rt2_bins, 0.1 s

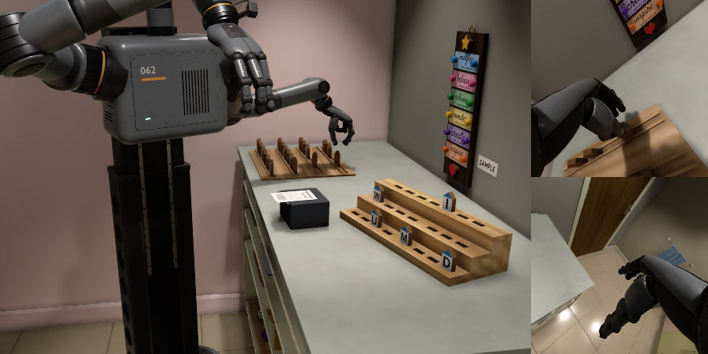R 505 -20 1240, 0 0 -100, 100 0 0, 96, tips 17 -13 122, 29 106 123, 6 107 125, -18 107 121. L -137 728 930, 1 0 -100, -38 -93 0, 21, tips 17 -28 124, 25 -66 125, 6 -66 125, -13 -40 67. Base. Camera 1330 -487 1400, -81 50 -30, 52 85 -1

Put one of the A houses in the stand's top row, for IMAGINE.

0 128 128 128 128 128 128 0 128 128 128 128 128 128 128 128 128 128 128 128 119 132 126 127 128 127 198 128 128 128 128 128 128 128 128 128 128 128 128 128 128 128
